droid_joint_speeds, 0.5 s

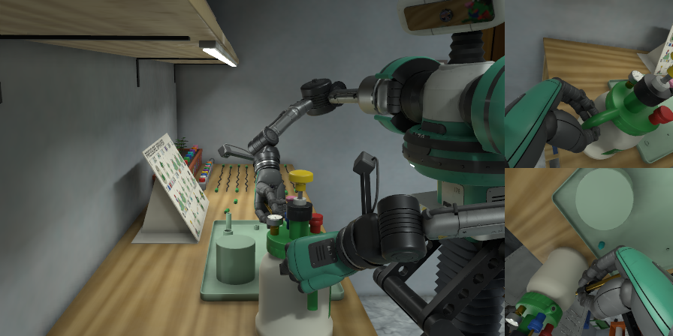R joints 93 65 -108 115 120 -42 112, 409 -67 176, -8 98 -15, 10 -14 -98, 6, tips 15 36 124, 24 56 126, 6 57 125, -10 43 56, -22 41 51. L joints 10 83 -23 115 126 -38 10, 409 204 179, -26 -77 -58, -96 21 16, 13, tips 15 -33 124, 24 -60 125, 6 -61 125, -10 -43 56, -22 -42 51. Torso joints 284. Base. Camera 622 859 474, -17 -96 -20, -98 17 1

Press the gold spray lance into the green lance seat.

[-0.14, -0.17, 0.06, 0.01, 0.12, 0.28, 0.17, 1.00, -0.001, -0.005, 0.002, 0.000, 0.000, 0.000, 0.000, 0.002, 0.001, 0.000, 0.000, 0.000, 0.000, 0.000, 0.000, 0.00, 0.00, 0.00, 0.00, 0.00, 0.00, 0.00, 1.00, 0.000, 0.000, 0.000, 0.000, 0.000, 0.000, 0.000, 0.000, 0.000, 0.000, 0.000, 0.000, 0.000, 0.000, 0.000, -0.001, 0.000, 0.000, 0.000]
